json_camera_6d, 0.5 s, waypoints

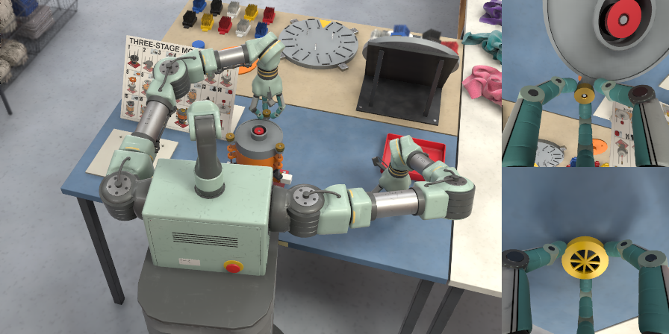R 437 114 1792, 0 67 74, 100 -5 5, 52, tips 0 -34 145, 29 18 145, -29 18 145. L 48 -169 1750, 0 68 74, -81 43 -40, 27, tips 0 21 146, 18 -10 146, -19 -11 146. Base. Camera 2211, 0 -68 -74
{"right": {"position": [0.437, 0.114, 1.792], "rotation": [-0.071, -0.736, 0.673, 0.998, -0.053, 0.047], "gripper": 0.052, "thumb": [0.000, -0.034, 0.145], "index": [0.029, 0.018, 0.145], "middle": [-0.029, 0.018, 0.145]}, "left": {"position": [0.048, -0.169, 1.750], "rotation": [0.590, 0.595, -0.545, -0.807, 0.434, -0.400], "gripper": 0.027, "thumb": [0.000, 0.021, 0.146], "index": [0.018, -0.010, 0.146], "middle": [-0.019, -0.011, 0.146]}, "base": [0.000, 0.000, 0.000]}

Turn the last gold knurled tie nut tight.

{"right": {"position": [0.437, 0.114, 1.792], "rotation": [-0.071, -0.736, 0.674, 0.998, -0.053, 0.047], "gripper": 0.038, "thumb": [0.001, -0.017, 0.140], "index": [0.002, 0.002, 0.132], "middle": [-0.006, 0.008, 0.136]}, "left": {"position": [0.048, -0.168, 1.751], "rotation": [0.130, 0.729, -0.671, -0.992, 0.096, -0.088], "gripper": 0.005, "thumb": [0.000, 0.002, 0.137], "index": [-0.007, 0.004, 0.131], "middle": [0.004, 0.003, 0.132]}, "base": [0.000, 0.000, 0.000]}
